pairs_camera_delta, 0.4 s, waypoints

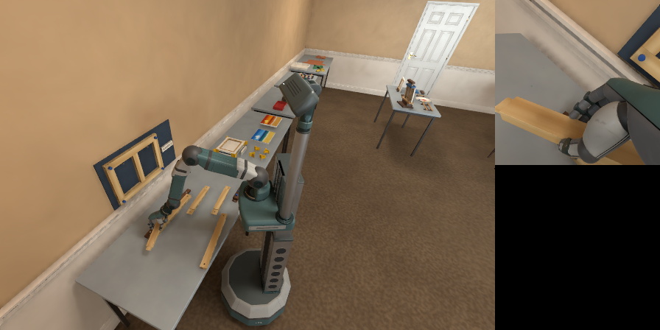R -550 379 1360, -11 88 47, -98 -18 12, 30, tips 15 23 124, 22 68 125, 4 69 125. Base. Camera 1268, 4 -79 -61

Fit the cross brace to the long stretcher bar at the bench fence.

position x=+46 y=-2 z=+56 rotation rx=+6.0 ry=-0.7 rz=-4.2 grip=-15 thumb thumb_x=+3 thumb_y=+31 thumb_z=-11 index index_x=-1 index_y=-21 index_z=-7 middle middle_x=+0 middle_y=-11 middle_z=-4 | base forward=+0 left=+0 turn_left=+0.0
